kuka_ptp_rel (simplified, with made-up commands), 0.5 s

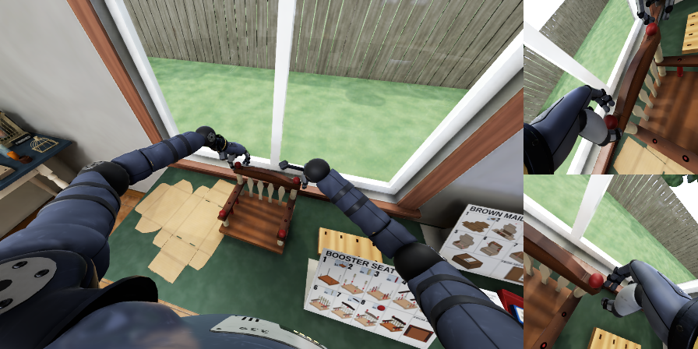R joints 46 15 -58 85 15 -79 57, 609 -41 294, 0 0 -100, 100 -5 0, 21, tips 15 29 124, 24 65 125, 7 65 125, -10 40 66, -22 39 59. L joints 59 45 -70 70 88 -46 -28, 640 256 294, 0 -1 -100, -73 69 -1, 44, tips 15 -19 125, 24 -81 125, 6 -75 125, -10 -40 66, -21 -39 60. Torso joints 929. Base. Head 14 49. Camera 126 19 877, 63 16 -76, 25 -97 0

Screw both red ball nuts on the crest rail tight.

R: GRIP(21.1)
L: PTP_REL {A1 0.33, A2 1.40, A3 -1.86, A4 3.37, A5 -10.21, A6 3.01, A7 18.29}
L: GRIP(41.4)
L: SET_index({index_x 0.0, index_y 3.9, index_z -0.2})
